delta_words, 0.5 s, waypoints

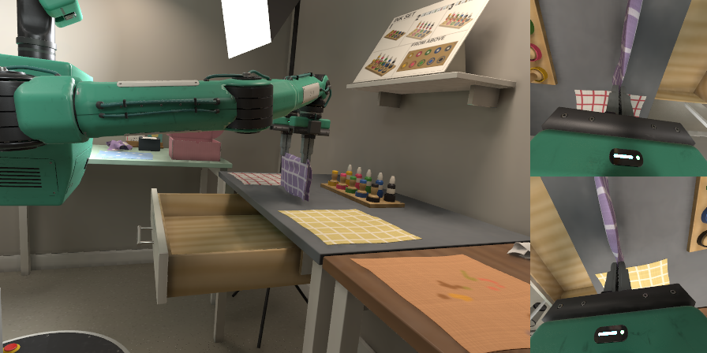R 129 105 992, -1 100 -1, 96 1 28, 2. L 77 106 1166, 0 100 0, -96 0 -28, 2. Base. Camera 1040, 1 17 99, 100 -8 0

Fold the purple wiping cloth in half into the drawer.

R left 50 up 1 near 3 ccw 1 close 2 L left 52 up 1 near 2 ccw 1 close 2 B500500500
